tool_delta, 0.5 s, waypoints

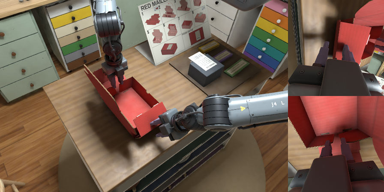R -117 707 650, 0 100 0, -80 0 -60, 27. L 50 703 419, -49 81 32, -46 -56 69, 38. Base. Camera 787, 0 78 63, 100 0 0

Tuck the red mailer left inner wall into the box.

R500498516500500500490 L499501501500500500501 B500500500
